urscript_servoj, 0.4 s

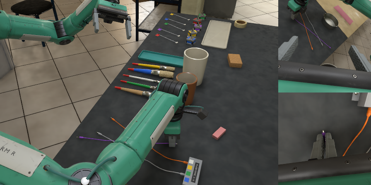R joints 75 35 -79 83 -107 89 66, 686 -211 13, 8 -3 -100, -33 -95 0, 6. L joints 55 35 -28 105 -69 82 -14, 554 104 276, -9 -90 -43, -94 -7 34, 110. Torso joints 602. Camera 440 -745 676, 19 76 -62, 97 -24 0
servoj([1.3148, 0.6107, -1.3778, 1.4572, -1.8646, 1.5541, 1.1567]) # right
rq_move(242) # right
servoj([0.9594, 0.6136, -0.4871, 1.8245, -1.2043, 1.4395, -0.2484]) # left
rq_move(0) # left
set_torso([0.602])

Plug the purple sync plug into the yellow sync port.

servoj([1.3477, 0.6478, -1.3541, 1.4933, -1.8366, 1.6046, 1.2031]) # right
rq_move(255) # right
servoj([0.9599, 0.6134, -0.4874, 1.8255, -1.2047, 1.4391, -0.2474]) # left
